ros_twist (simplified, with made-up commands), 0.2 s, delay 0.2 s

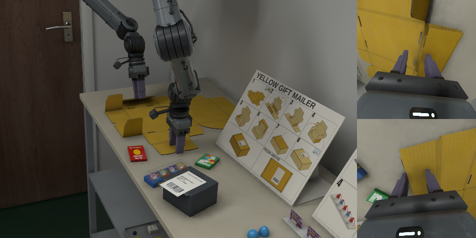R 169 -218 14, 0 6 -100, -1 100 6, 45. L 168 164 50, 0 -34 -94, -1 94 -34, 44. Base. Camera -462 -1616 863, 37 82 -44, 92 -40 4

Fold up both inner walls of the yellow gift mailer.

right_twist: {linear: {x: 0.000, y: 0.000, z: 0.000}, angular: {x: 0.00, y: 0.00, z: 0.00}}
right_gripper: {position: 0.044}
left_twist: {linear: {x: -0.001, y: -0.003, z: -0.030}, angular: {x: 0.00, y: 0.00, z: 0.00}}
left_gripper: {position: 0.044}
cmd_vel: {linear: {x: 0.000, y: 0.000}, angular: {z: 0.00}}
